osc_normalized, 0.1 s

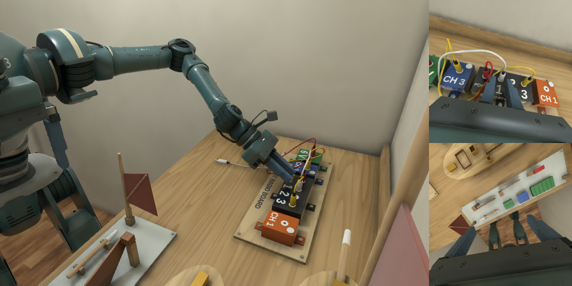R 416 -26 292, 0 0 -100, 0 -100 0, 110. L 545 494 81, 79 21 -57, 26 -97 1, 22. Base. Camera 815 -73 516, -59 64 -49, 74 68 -1

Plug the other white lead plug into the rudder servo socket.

[0.000, 0.000, 0.000, 0.000, 0.000, 0.000, -1.00, -0.093, 0.002, 0.025, -0.051, 0.129, 0.001, 0.43, 0.000, 0.000, 0.000]
